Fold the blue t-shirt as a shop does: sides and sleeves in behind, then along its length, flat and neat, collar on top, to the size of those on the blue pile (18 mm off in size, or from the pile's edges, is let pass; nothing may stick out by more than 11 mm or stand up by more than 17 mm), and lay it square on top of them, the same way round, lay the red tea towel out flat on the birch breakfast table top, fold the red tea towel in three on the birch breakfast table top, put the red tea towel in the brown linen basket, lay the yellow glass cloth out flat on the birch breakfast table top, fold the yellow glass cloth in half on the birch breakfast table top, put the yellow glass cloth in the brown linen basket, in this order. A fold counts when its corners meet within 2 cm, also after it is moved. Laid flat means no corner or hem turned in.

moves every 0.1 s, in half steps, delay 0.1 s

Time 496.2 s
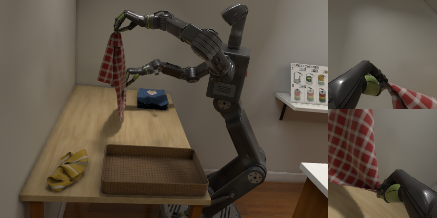C523 R463642665452587485417450475000t515538626i522550626m502549626r488547622l473549610e568631720 L458553581430571511570571490000t515461624i522450626m506453625r488453621l472451609e547546506

hold
hold
hold
hold
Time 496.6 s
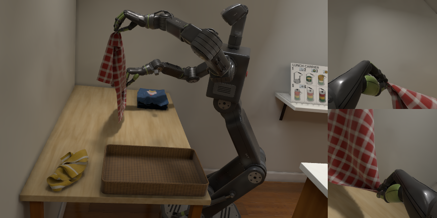C523 R463642665452587485417450475000t515538626i522550626m502549626r488547622l473549610e568631720 L458553581430571511570571490000t515461624i522450626m506453625r488453621l472451609e547546506

hold
hold
hold
hold
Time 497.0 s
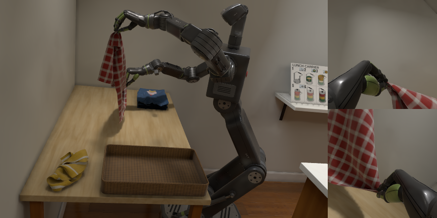C523 R463642665452587485417450475000t515538626i522550626m502549626r488547622l473549610e568631720 L458553581430571511570571490000t515461624i522450626m506453625r488453621l472451609e547546506

hold
hold
hold
hold
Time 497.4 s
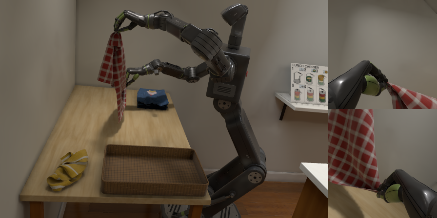C523 R463642665452587485417450475000t515538626i522550626m502549626r488547622l473549610e568631720 L458553581430571511570571490000t515461624i522450626m506453625r488453621l472451609e547546506

hold
hold
hold
hold
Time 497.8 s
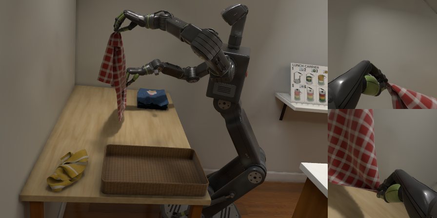C523 R463642665452587485417450475000t515538626i522550626m502549626r488547622l473549610e568631720 L458553581430571511570571490000t515461624i522450626m506453625r488453621l472451609e547546506

hold
Le490512499
Le479528497
L502498502e473538496
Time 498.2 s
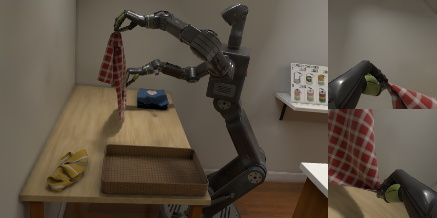C523 R463642665452587485417450475000t515538626i522550626m502549626r488547622l473549610e568631720 L458553581430571511570571490000t515461624i522450626m506453625r488453621l472451609e546547506

Le473536498
Le476532500
Le478530501
Le478530503
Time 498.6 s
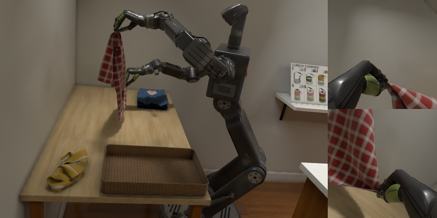C523 R463642665452587485417450475000t515538626i522550626m502549626r488547622l473549610e568631720 L458553580430571511570571490000t515461624i522450626m506453625r488453621l472451609e541554505

Le480528503
R502496502 Le481526505
Le481526505
Le481528505
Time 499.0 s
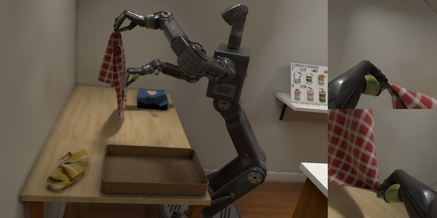C523 R463642665452587485417450475000t515538626i522550626m502549626r488547622l473549610e568631720 L458553580430571510570571490000t515461624i522450626m506453625r488453621l472451609e537560505

L505498503e481524507
Le483524507
hold
hold
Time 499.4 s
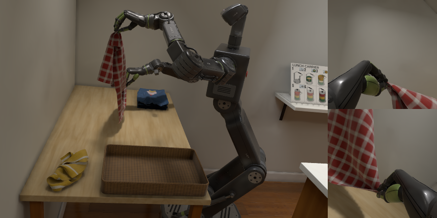C523 R463641665452587485417450475000t515538626i522550626m502549626r488547622l473549610e568631720 L458553581430571510570571490000t515461624i522450626m506453625r488453621l472451609e533566506

hold
hold
hold
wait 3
L502498502
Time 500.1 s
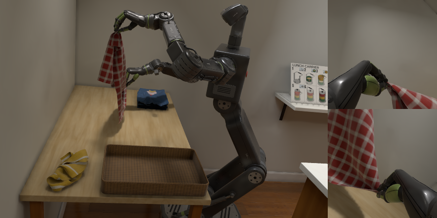C523 R463641665452587485417450475000t515538626i522550626m502549626r488547622l473549610e568631720 L458553581430571510570571490000t515461624i522450626m506453625r488453621l472451609e533566506

R502506502 L502506502
R502516502502500500500 L503514504
R504530499502500498500 L503526506
R504540499 L501538508e506500497
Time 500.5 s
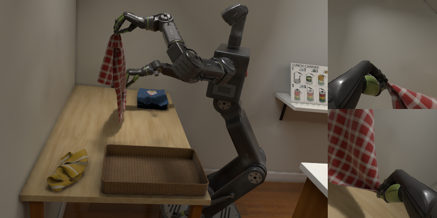C523 R463644665453587486417451474000t515538626i522550626m502549626r488547622l473549610e568631720 L458555581430570510570571490000t515461624i522450626m506453625r488453621l472451609e533567506

R502550502501500496500 L497550507e509498495
R502550502501500496500 L491554505498500500500e507498495
R502540502501502496500 L476552502e502498500
R500528500 L463544497500500498500e498496502
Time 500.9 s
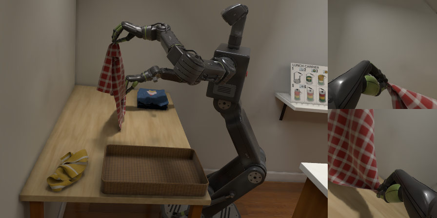C523 R463655665455588487415453474000t515538626i522550626m502550626r488547622l473549610e570634718 L456567582430571510570571490000t515461624i522450626m506453625r488453621l472451609e535567505

R498520500500502498500 L452536493e497488505
R500516500 L448528491e493482509
R500512502500502498500 L446524492500502498500e490478514
R500510502 L446524492e488478516
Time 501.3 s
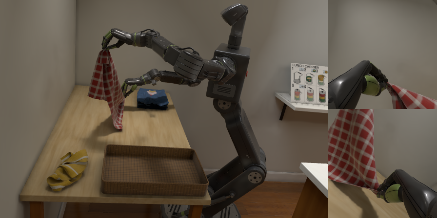C523 R463659664457589487414455475000t515538626i522550626m502550626r488547622l473549610e570636716 L445575580431572510571570489000t515461624i522450626m506453625r488453621l472451609e534565506

R498508500502502500500 L446524492500500498500e485480518
R500510500502504500500 L448528491500500498500e483480521
R502512500 L452534491500502498500e483486519
R502514502500502498500 L458540490500502498500e482496517
